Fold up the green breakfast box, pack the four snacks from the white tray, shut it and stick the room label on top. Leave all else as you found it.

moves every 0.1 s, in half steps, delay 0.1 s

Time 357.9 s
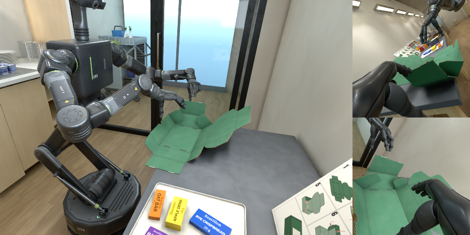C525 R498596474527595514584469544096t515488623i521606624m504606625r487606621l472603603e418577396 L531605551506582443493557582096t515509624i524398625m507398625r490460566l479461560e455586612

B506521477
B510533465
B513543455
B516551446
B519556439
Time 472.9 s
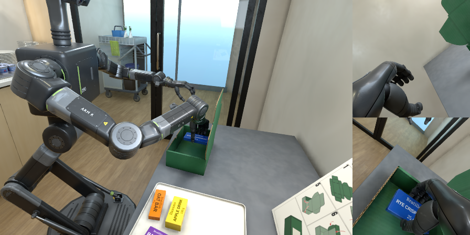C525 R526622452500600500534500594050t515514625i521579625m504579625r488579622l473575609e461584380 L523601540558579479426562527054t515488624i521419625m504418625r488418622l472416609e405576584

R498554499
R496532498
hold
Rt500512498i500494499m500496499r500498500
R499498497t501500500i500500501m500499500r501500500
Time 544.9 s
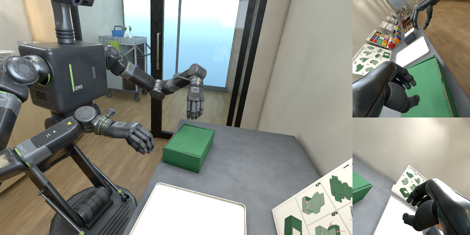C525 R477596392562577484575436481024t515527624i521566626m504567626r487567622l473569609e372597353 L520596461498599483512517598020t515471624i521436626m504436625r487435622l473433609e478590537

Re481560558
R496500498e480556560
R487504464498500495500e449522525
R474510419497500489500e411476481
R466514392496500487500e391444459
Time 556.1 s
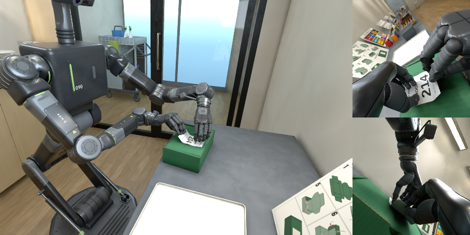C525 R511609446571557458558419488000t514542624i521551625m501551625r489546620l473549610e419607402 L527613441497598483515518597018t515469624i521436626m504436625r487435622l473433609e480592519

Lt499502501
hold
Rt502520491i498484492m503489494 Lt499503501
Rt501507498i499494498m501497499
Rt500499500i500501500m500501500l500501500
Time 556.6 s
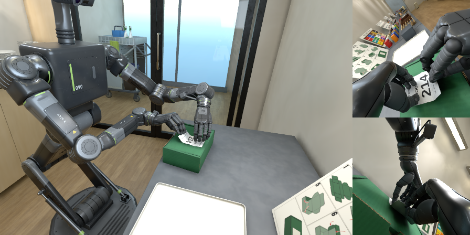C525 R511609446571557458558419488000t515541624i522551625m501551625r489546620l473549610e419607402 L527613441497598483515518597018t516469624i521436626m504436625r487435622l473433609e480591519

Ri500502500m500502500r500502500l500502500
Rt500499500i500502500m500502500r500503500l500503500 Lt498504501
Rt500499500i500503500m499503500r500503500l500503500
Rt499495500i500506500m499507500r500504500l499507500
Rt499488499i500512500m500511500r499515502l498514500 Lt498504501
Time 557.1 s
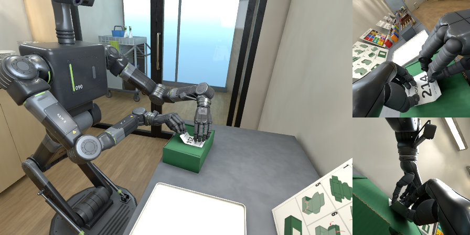C525 R511609446571557458558419488004t515536625i522555625m501556625r488549619l473554609e419607402 L527613440497598483515518597019t515470624i521436626m504436625r487435622l473433609e480591519

Rt500487499i500510500m501509500l500513500
Rt500489499m502506500r500508501 Lt498504501
Rt500494499r500506501l501504500
Rm502501500 L497508501t498504501
R493496501t499500500
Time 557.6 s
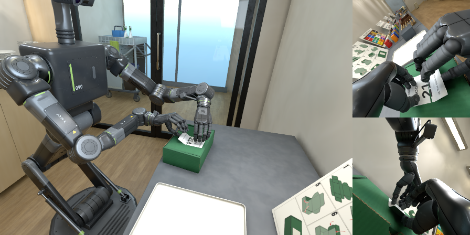C525 R511609446571557458557419488029t515521623i522565625m503566625r488565622l473567609e419607402 L527613440497598483515518597019t515470624i521436626m504436625r487435622l473433609e480592519

R483496507t499502500e505496494 Lt498505501
R469498511t499503500e509492491
R463496515t499504500e504496493 Lt497505501
R459494515t500498500i499506500m500506500r500506500l500506500e493504501 Lt495505501
R450484514503502506500t500495501i499509500m500509500r500509500l500509500e488510505
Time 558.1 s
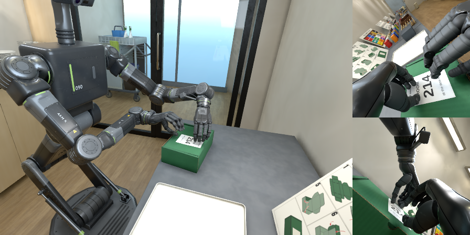C525 R506608448571556459557419488027t515524624i521566625m504566625r488566622l473568610e420606401 L527613440497598483516518597019t517470625i521436626m504436625r487435622l473433609e480592519

R441468510506502510500t500496501e487510502 Lt495505501
R459460474511502510500e489504474
R485462429514500507500e485496443 Lt495506501
R499462402517502507500e481490425
R502462402518502505500e480488426 Lt495507501
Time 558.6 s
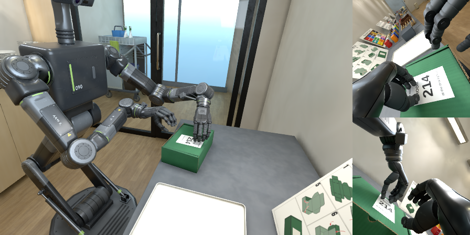C525 R496600439566566464563425479040t515519625i521574625m504575625r488575622l473576609e415606391 L527613440497598482515518597019t516470625i521436626m504436625r487435622l473433609e480592519

R502460404518502505500e479486428 Lt495507500
R501464411516500504500e476484433
R501474442 Lt495506500
hold
hold
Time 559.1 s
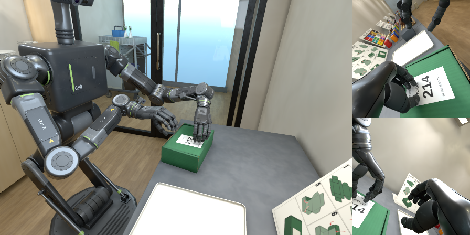C525 R496593422565571471565429472040t515519625i521574625m504575625r488575622l473576609e411603378 L527613440497598483515518597020t515471624i521436626m504436625r487435622l473433609e480592519

Lt495506501
R500500500
Lt494506501
R499502497
hold
hold
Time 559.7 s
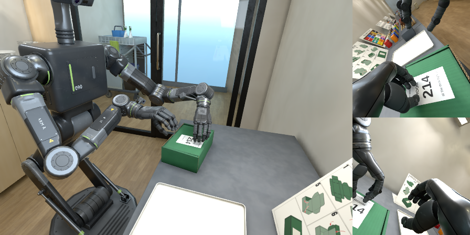C525 R496593422565570471565429472040t515519625i521574625m504575625r488575622l473576609e410603378 L527613440497598483515518597020t515471624i521436626m504436625r487435622l473433609e480592519

hold
R474498468501498503500t500495500i500504500m500504500r500504500l500505500 L490492506504504497500
R446496438503496504500i500505500m500505500r500505500e444492435 L474480511508512497500
R431494421503496504500e426484417 L453480516513520498500t498503501
R428492422503494504500e419476417 L442492520515524497500t504497500
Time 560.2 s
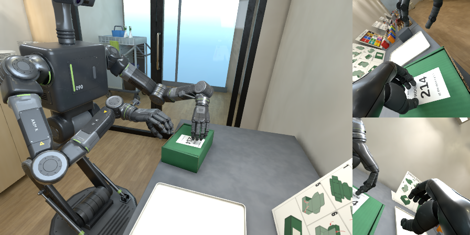C525 R488593412564572473567431472049t515515625i521579625m504579625r488579622l473581610e401602368 L522611443497599488523512597025t510476625i521436626m504436625r487435622l473433609e480591521

R429492425502494505500e413470421 L456506515513516498500t505495500
R437494431502496505500e414462426 L483512507
R460496455501498503500 L496516503
R484498483 L500516500
L499512502
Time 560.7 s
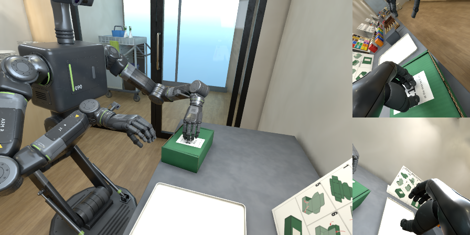C525 R475592398563574477569433474050t515515625i521579625m504579625r488580622l473581610e385595354 L517614445498600494530507595021t515471625i521436626m504436625r487435622l473433609e479592522

L499504502
L494492503
L486478506t500500499
L470478514
L460490520
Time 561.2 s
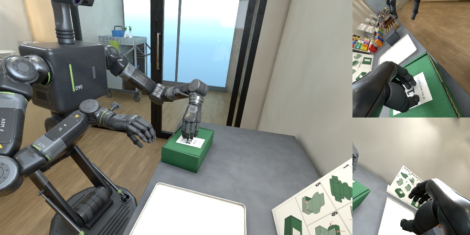C525 R476592398563574476570433474050t515515625i521579625m504579625r488580622l473581610e384595354 L515611446498600494530507595020t515471624i521436626m504436625r487435622l473433609e479592523

L467504516
L487510507t500500501
L497516501
L501516498
L498510499
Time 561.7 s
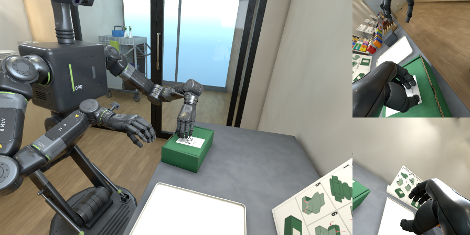C525 R475592399563574476569433474050t515515625i521579625m504579625r488580622l473581610e384595354 L510614448498600493530507595020t515471625i521436626m504436625r487435622l473433609e476595528

L499500502t500502500i500498500m500498500r500498500l500498500
L499470506t500509500i500492500m500493500r500493500l500492500
L502440517497496501500t500516499i500487500m500488500r500488500l500487500
L509438548494490499500t500514500i500488500m500488500l500489500
L512462581491484500500t500507500r500492499l500493500
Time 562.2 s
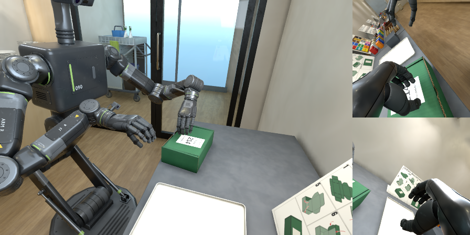C525 R475592398563574476569433474050t515515625i521579625m504579625r488580622l473581610e384595354 L511605452498600492527509596045t515484624i521424626m504424625r487424622l472421609e477593531

L515478598490480502500
L517480601490480502500r500498500
L518480600490480502500
L517480597490480502500
L516480594490480502500
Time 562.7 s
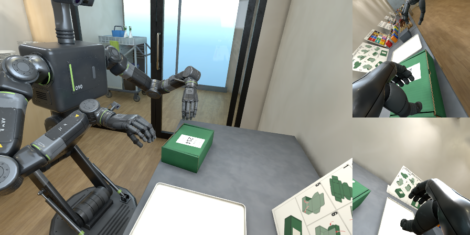C525 R475592399563574476569433474050t515515625i521579625m504579625r488580622l473581610e384595354 L516601475499599483511517598050t515486625i521421626m504421625r487420622l472418609e471593548

L517480597490480502500
L515480596490480502500e460494556
L516480590490480502500
L509488556
L502494522500494500500
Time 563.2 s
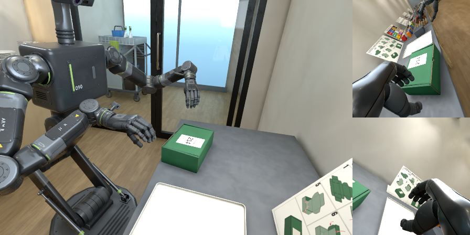C525 R475592399563574476569433474050t515515625i521579625m504579625r488580622l473581610e384595354 L521596499502596474493527596050t515486625i521421626m504421625r487420622l472418609e460591565

hold
L500498496
hold
hold
L499498497
L500498496
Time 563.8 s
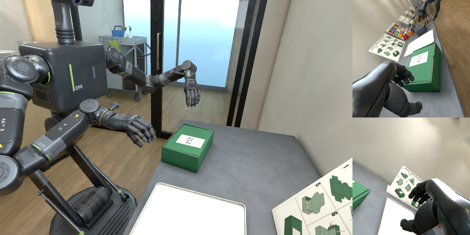C525 R475592399563574476569433474050t515515625i521579625m504579625r488580622l473581610e384595354 L521596499502597474492526596050t515486625i521421626m504421625r487420622l472418609e460590565

hold
hold
hold
hold
hold
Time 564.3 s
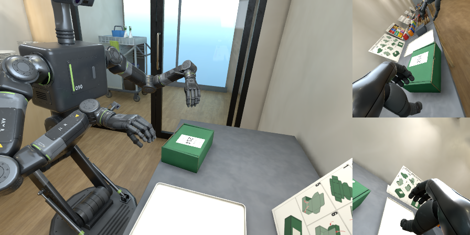C525 R475592399563574476569433474050t515515625i521579625m504579625r488580622l473581610e384595354 L521596499502597474492526596050t515486625i521421626m504421625r487420622l472418609e460590565

hold
hold
hold
hold
hold
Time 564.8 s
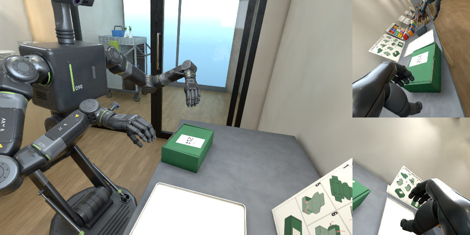C525 R475592399563574476569433474050t515515625i521579625m504579625r488580622l473581610e384595354 L521596499502597474492526596050t515486625i521421626m504421625r487420622l472418609e460590565

done
